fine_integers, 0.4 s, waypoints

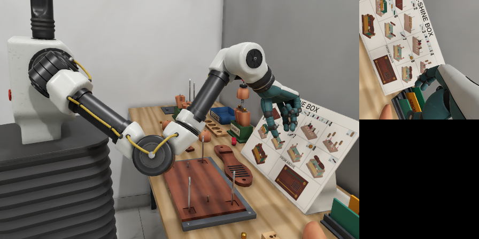R 559 -461 260, 10 -34 -93, 96 26 1, 49, tips 15 15 124, 24 79 125, 6 79 125, -10 40 66, -22 39 59. Base. Camera 15 -993 536, 40 86 -33, 91 -42 -1
55933,-46061,25986,17187,22496,-3065,4923,1529,1470,12442,2388,7903,12543,596,7883,12541,-996,4016,6599,-2159,3916,5950,0,0,0

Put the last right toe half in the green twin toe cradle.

54987,-52459,19388,22564,20942,411,4939,1527,1460,12441,2386,7920,12545,594,7892,12540,-998,4018,6605,-2135,3917,5959,-6,-3,-5
